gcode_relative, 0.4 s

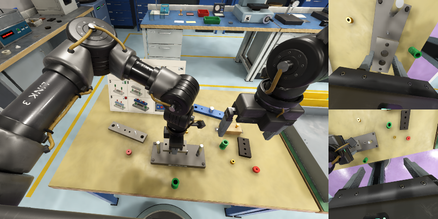R 338 -191 313, 0 0 -100, 0 -100 0, 110. L 395 -17 104, 0 0 -100, -100 0 0, 50. Base. Camera 129 6 630, 66 5 -75, 8 -100 0

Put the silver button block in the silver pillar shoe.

T2 G91 G1 X-0.5 Y0.0 Z-2.4 A0.1 B0.1 C0.1 S39.9
